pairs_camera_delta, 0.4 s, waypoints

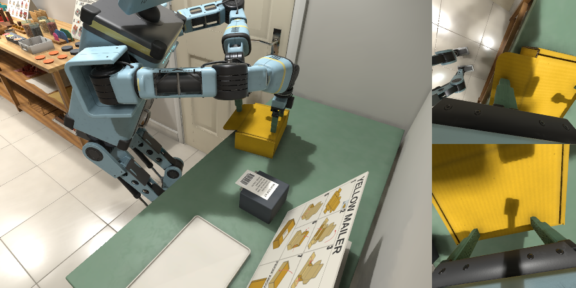R 244 -90 1086, 0 77 63, 41 -58 71, 109. L 101 -153 1180, 13 80 58, 89 16 -42, 0. Base. Camera 715, 0 -77 -64

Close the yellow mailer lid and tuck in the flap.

R: position x=+0 y=+3 z=+4 rotation rx=+0.0 ry=-0.4 rz=-0.3 grip=+1 | L: position x=-22 y=+25 z=+18 rotation rx=+0.9 ry=-2.0 rz=+0.2 grip=+1 | base forward=+0 left=+0 turn_left=+0.0
